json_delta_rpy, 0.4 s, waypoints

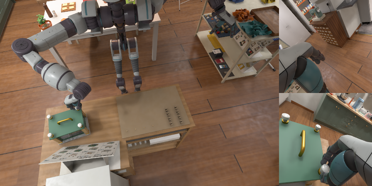R 610 -375 185, 0 0 -100, -28 -96 0, 19, tips 21 37 153, 34 77 155, 9 76 155. L 266 739 409, 0 1 -100, -38 -92 -1, 119, tips 22 14 152, 30 -130 154, 6 -130 154. Base. Camera 1173 57 1210, -52 3 -86, 12 99 -4

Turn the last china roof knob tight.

{"right": {"position": {"x": 0.1, "y": 0.2, "z": 0.2}, "rotation": {"roll": 0.4, "pitch": -0.3, "yaw": 15.1}, "grip": 0.19, "thumb": {"thumb_x": -0.1, "thumb_y": -1.9, "thumb_z": 0.2}, "index": {"index_x": 0.0, "index_y": 2.3, "index_z": 0.3}, "middle": {"middle_x": -0.1, "middle_y": 1.9, "middle_z": 0.3}}, "left": {"position": {"x": 0.7, "y": 0.1, "z": 0.2}}}
